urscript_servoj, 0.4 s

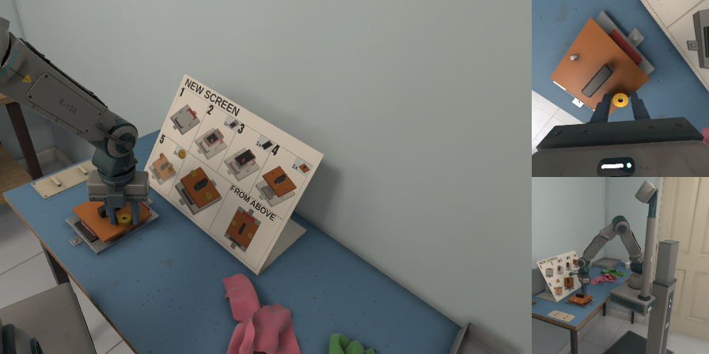R joints -90 33 -44 123 38 38 136, 306 332 50, 0 0 -100, 89 -46 0, 36. Torso joints 476. Camera 171 -240 673, 52 56 -64, 80 -57 15
servoj([-1.5652, 0.5774, -0.7687, 2.1468, 0.6682, 0.6677, 2.3778])
rq_move(171)
set_torso([0.476])

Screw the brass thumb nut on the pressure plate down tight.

servoj([-1.3554, 0.4997, -0.5066, 2.1449, 0.4385, 0.5964, 1.5673])
